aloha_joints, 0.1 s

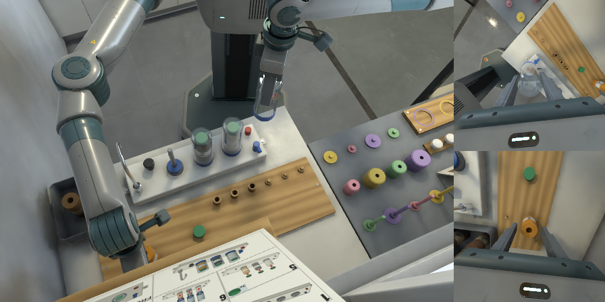R joints 94 21 -96 47 96 -89 93, 804 -249 94, 0 0 -100, 93 38 0, 66. L joints 127 24 -99 117 -57 82 164, 444 49 285, 1 0 -100, 97 -24 0, 58. Torso joints 592. Base. Camera 933 -56 964, -43 1 -90, -1 100 1
[2.212, 0.418, -1.722, 2.040, -1.002, 1.430, 2.866, 0.45, 1.634, 0.369, -1.675, 0.815, 1.671, -1.547, 1.623, 0.52, 0.592, 0.000, 0.000, 0.000]

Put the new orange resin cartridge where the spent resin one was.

[2.213, 0.419, -1.721, 2.041, -1.001, 1.431, 2.866, 0.36, 1.616, 0.372, -1.674, 0.820, 1.661, -1.530, 1.627, 0.52, 0.592, 0.000, 0.000, 0.000]
